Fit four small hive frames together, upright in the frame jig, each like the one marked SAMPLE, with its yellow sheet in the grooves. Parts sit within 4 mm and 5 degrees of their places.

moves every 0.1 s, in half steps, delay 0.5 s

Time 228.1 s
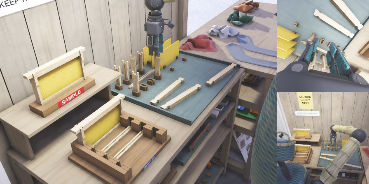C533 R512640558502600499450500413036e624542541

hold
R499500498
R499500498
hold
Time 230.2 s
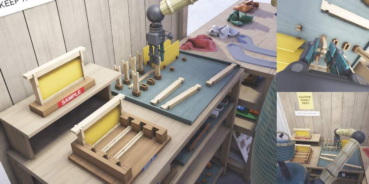C533 R513658567502600499441501419012e619549545

R499470498
R498448496
R497432493e517478488
R494424481e515474485
R490432463e506468480
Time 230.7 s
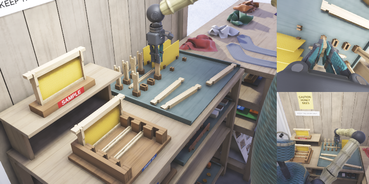C533 R513657567502600499441501419009e619548545

R480454435e494466476
R473476409e481470476
R470490402
R470492397
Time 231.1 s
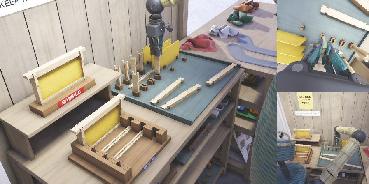C533 R513644565502600499441501419009e622544542

R469492396498500501500e467474471
R468492394e466476471
R468492394e462476469
R469492396e460476465
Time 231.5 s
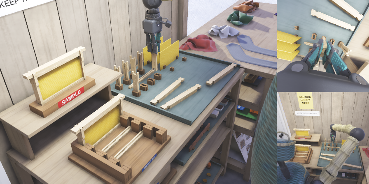C533 R508637548502600500441501419009e618536536

R469492396e458476464
R469492396e457478462
R469494396e454478459
R467494396e452480456
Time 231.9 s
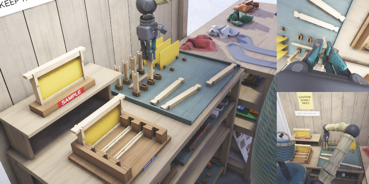C533 R501636525502600500441501419009e610530529

R464492398e449482455
R463492396e449484453
R461492397e446486452
R458492400e445490450
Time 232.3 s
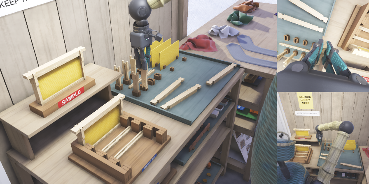C533 R495635502502600500441501419009e601525520

R455494402e443494446
R451494404e443496444
R449492404e441500445
R446492408e441502445
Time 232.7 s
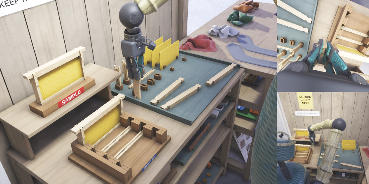C533 R486633480502600500441501419009e589521509

R443494409e439506442
R439494411e438510440
R434496411e438516438
R433498414e438520438
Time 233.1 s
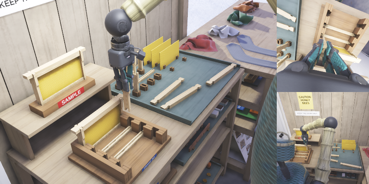C533 R476631459502600500441501419009e576520497

R438508420e441524441
R445518426e445528445
R462532449e457526462
R479542472e470522481
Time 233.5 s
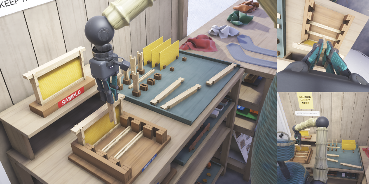C533 R463630439502600500441501419009e562522483

R492538492e482516495
R500528500e491510500
R501514502e496504502
Re498502501
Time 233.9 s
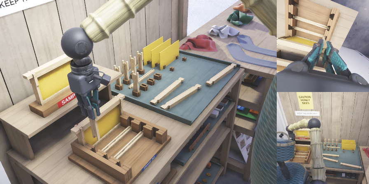C533 R451634424502600500441502419009e550528471

hold
R500500500
hold
hold
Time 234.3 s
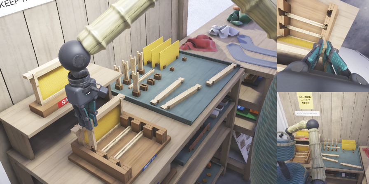C533 R450640423502600500441501419009e547530470

R501502502
R499506503
R499510503
R500514500
R500518500
R500524500
R500536500
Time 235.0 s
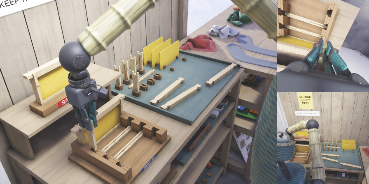C533 R450641423502600500441501419009e547531471

R500546500e485518500
R500540500e486518502
R502528499e490512502
R502520499
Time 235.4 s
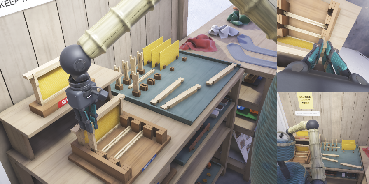C533 R450644424502600500441501419009e546532470

R500516500
hold
R500502500
hold
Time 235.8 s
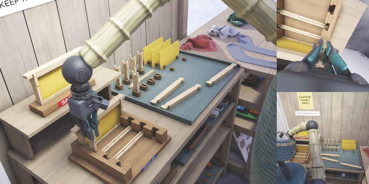C533 R450653424502600500441501419009e543536470

hold
R500502500500500500526
hold
hold
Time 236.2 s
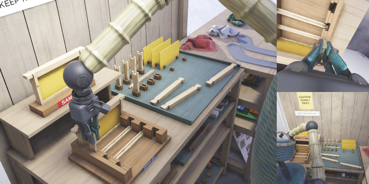C533 R450655424502600500441501419009e542537470

hold
R500492500
R500480500
R502460505
